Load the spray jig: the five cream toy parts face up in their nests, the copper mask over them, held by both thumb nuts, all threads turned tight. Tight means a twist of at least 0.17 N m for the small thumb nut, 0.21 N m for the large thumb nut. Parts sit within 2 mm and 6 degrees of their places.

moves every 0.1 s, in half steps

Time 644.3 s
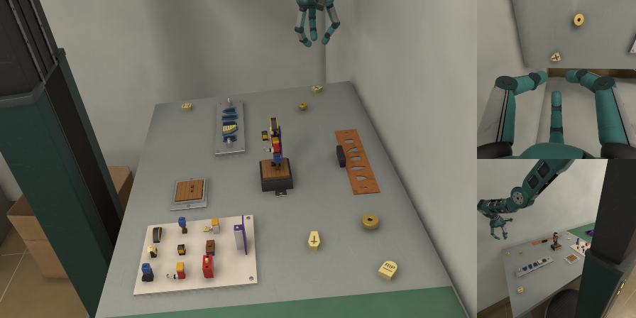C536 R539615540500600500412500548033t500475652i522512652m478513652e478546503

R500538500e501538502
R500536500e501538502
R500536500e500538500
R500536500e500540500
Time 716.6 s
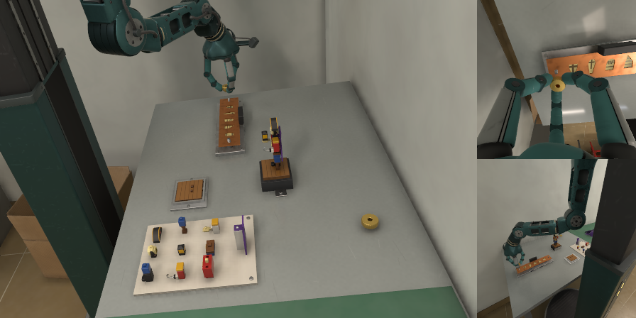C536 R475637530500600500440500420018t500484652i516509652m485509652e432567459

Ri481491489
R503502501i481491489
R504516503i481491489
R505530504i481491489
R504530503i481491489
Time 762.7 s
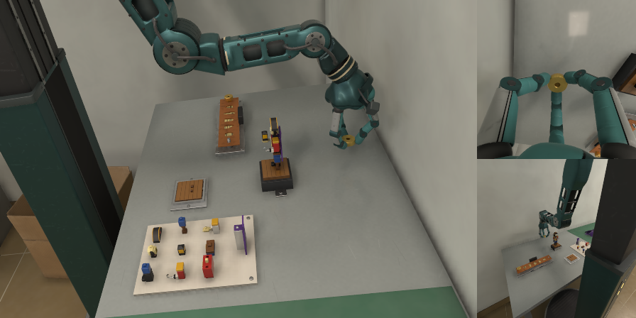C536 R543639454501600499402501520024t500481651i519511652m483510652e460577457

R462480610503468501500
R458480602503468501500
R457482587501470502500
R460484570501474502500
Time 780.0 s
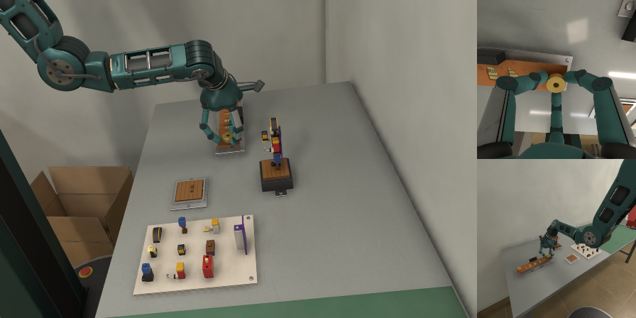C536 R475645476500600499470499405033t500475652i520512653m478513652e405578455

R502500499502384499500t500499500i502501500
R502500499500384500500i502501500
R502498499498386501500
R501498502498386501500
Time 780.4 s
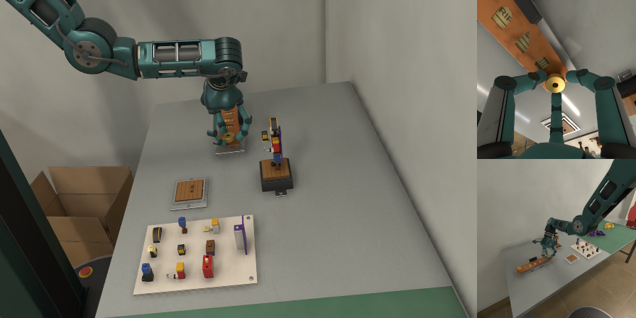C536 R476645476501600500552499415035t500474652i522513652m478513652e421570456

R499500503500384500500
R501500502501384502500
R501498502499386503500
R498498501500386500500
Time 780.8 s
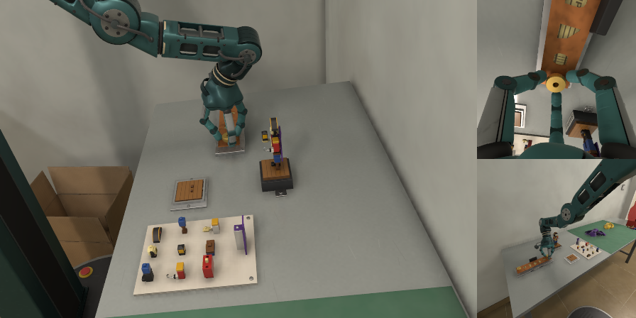C536 R476645476500600500598500482036t500474652i523513652m478513652e434559463

R498500501500384500500
R498500501500384500500
R501498502499384498500
R498500501499386498500
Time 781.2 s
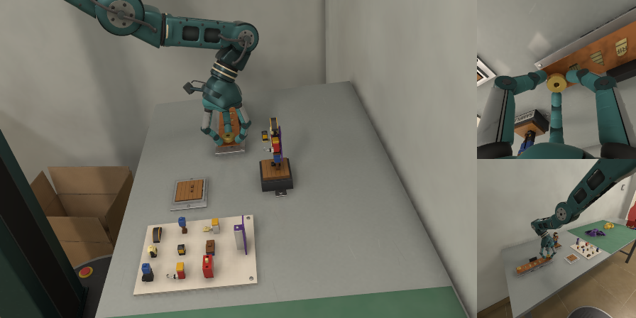C536 R476645476500600501578499563036t500474652i523513652m477513652e432560469

R498500501497386499500
R498502501498386501500
R499502498500384500500
R499500498500386500500
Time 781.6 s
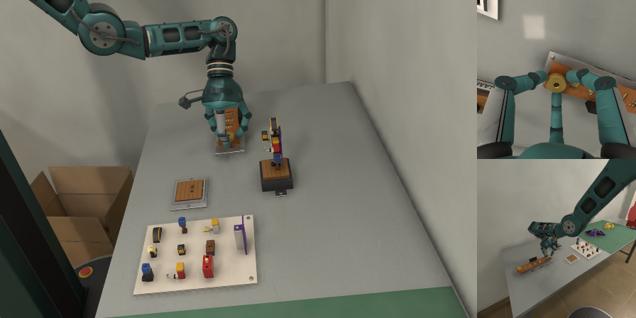C536 R476645476499600500505500600036t500474652i523513652m477513652e418570470

R497500499499386498500
R498500501499386498500
R497500499500384500500
R499500498502384499500
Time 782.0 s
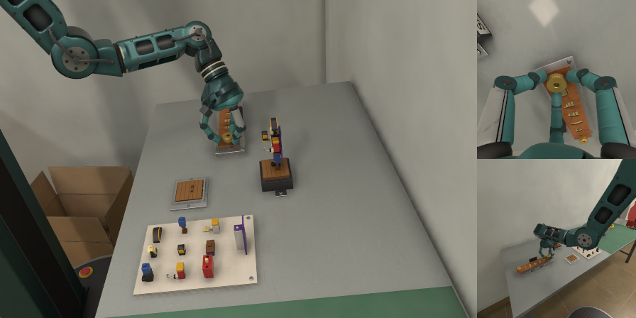C536 R475645476499600499428500570036t500474652i523513652m477513652e403578464

R499500498502390499500
R499500498501406497500
R502500499501428497500
R502500499499460498500
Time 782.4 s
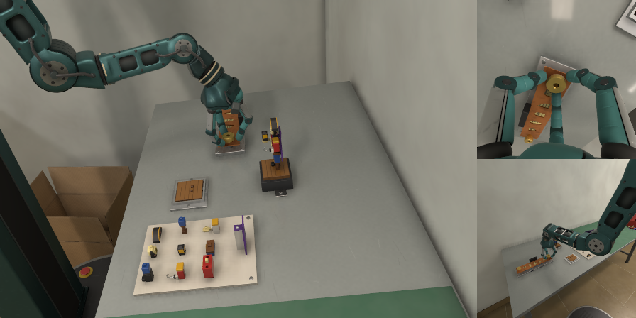C536 R475645476500600500400500508036t500474652i523513652m477513652e395580458

hold
R500502500500498500500
hold
hold
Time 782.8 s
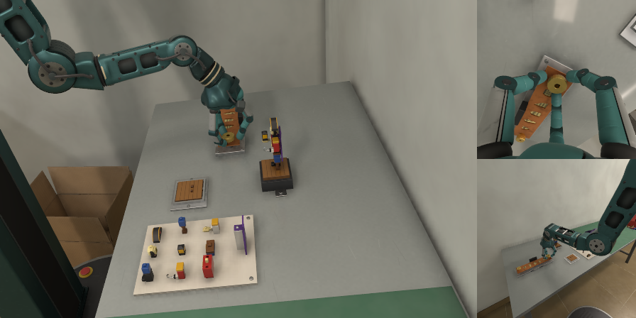C536 R476645476501600500400501502036t500474652i523513652m477513652e395581458

R497500499t500503500i498499500m503498500
R497500499500502500500t500505500i496498500m504497500
R498500501500504500500
R500498500500504500500t500505500i496498500m505497500
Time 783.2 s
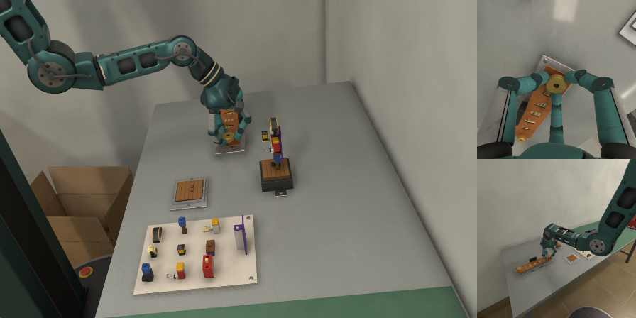C536 R475645476501600500400501503029t500478652i520512652m480512653e394581458

R500500500500508500500t500499500i496498500m500500499
R500500500500514500500t500504498i495497498m506497497
R500500500500528500500t500511495i488493493m514492492
R500500500501544502500t500516493i482490490m520489490
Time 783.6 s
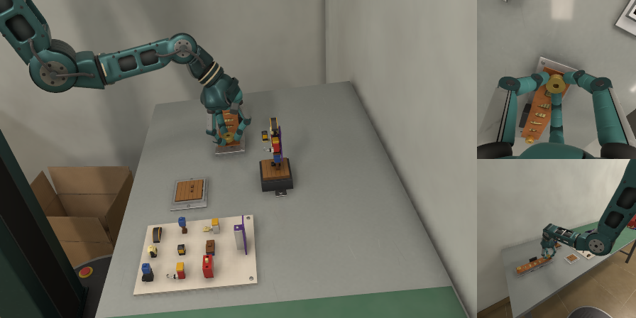C536 R475645476500600500401501515026t500478652i518510652m481511652e395580459

R501500502501574502500
R501500502500600500500m519489490
R501500502498616501500t500516493i482490490m520488489
R502500499498620501500t500517492i481489489m521488488
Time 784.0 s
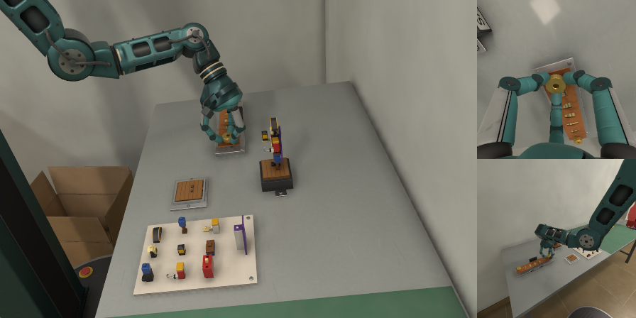C536 R475645476500600500440500580025t500479652i518510652m482510652e403578464

R502500499500622500500
R502498499500622500500
R502498499501624502500
R502500499501622502500
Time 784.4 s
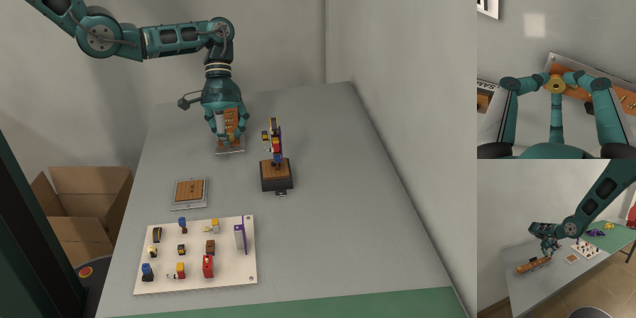C536 R475645477501600500525500597025t500480652i518510652m482510652e418570470

R502498499501622502500
R501498497501622502500
R501498497501624502500
R501498497501624502500
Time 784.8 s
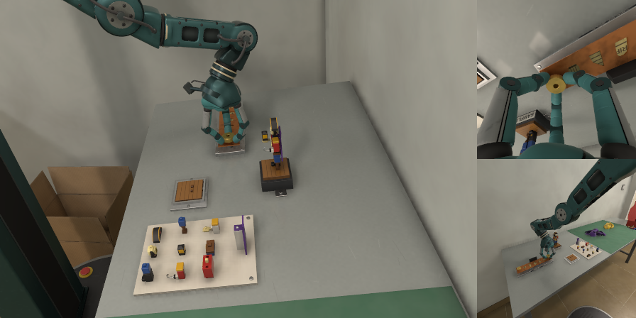C536 R475645477501600499591500542025t500479652i518510652m482510652e433559469

R501498497503624501500
R501498497503622501500
R500498496503622501500
R500500496504624498500
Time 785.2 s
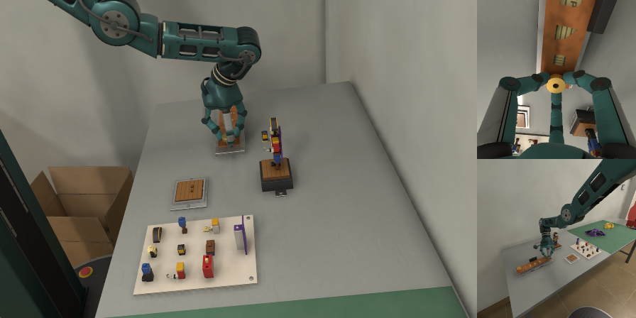C536 R476645476500600499590500456024t500479652i518510652m482510652e432561462

R499500498504624498500
R499498498502624499500
R499498498502624499500
R499500498502624499500m520487489
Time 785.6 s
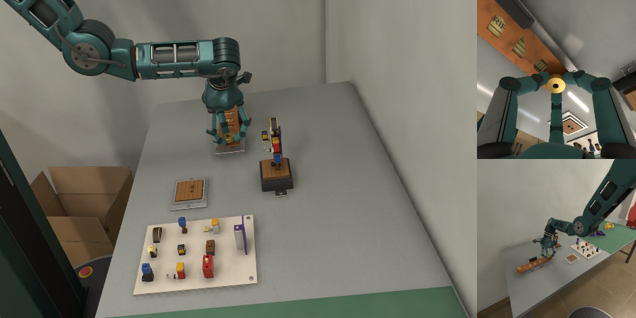C536 R476645476499600499532499405024t500479652i517510652m482510652e417572456

R499498498503622496500m519487489
R497498499501622497500m520487489
R497498499501618497500m520487488
R497500499501610497500m519487488
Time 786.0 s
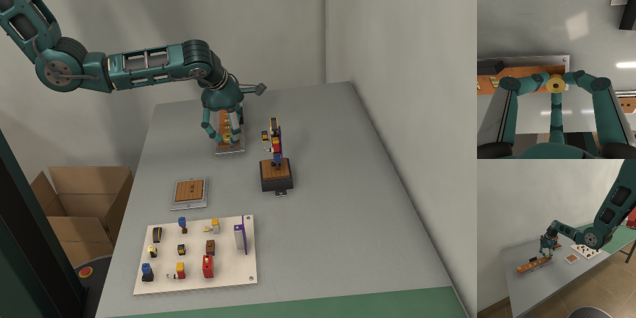C536 R475645476499600499447499415024t500479652i517510652m482510652e401579455

R500498500501598497500m519487488
R500498500501584497500m519487488
R500498500501556497500m519487488
R501498502501526497500i482488489m519487488
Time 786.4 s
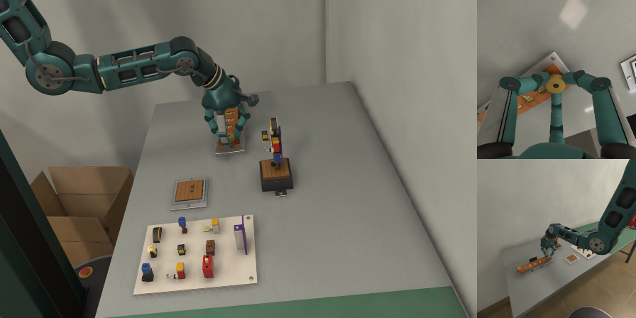C536 R475645476500600500408500461024t500479652i517510652m482510652e395581456

Ri482488489m519487488
R501498502499500498500i482488489m519487488
Ri482488489m519487488
Rt500516492i482489490m518487489
